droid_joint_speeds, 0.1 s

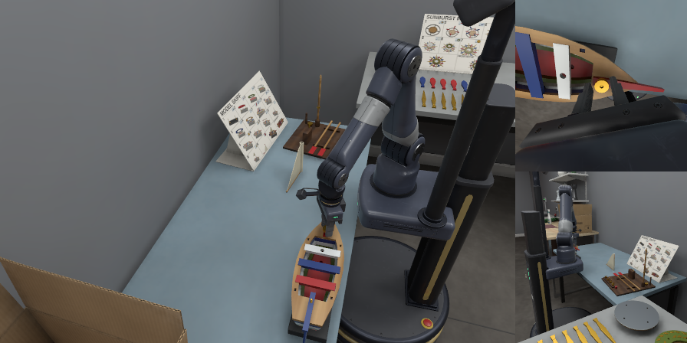R joints -55 27 107 0 46 -148, 266 298 893, 0 0 -100, 40 -92 0, 34. Torso joints 478. Base. Camera 234 1110 1788, 23 -74 -64, -97 -26 -4

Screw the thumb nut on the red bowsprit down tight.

[0.01, 0.02, -0.01, -0.01, 0.00, -0.05, 1.00, 0.000, 0.000, 0.000, 0.00]
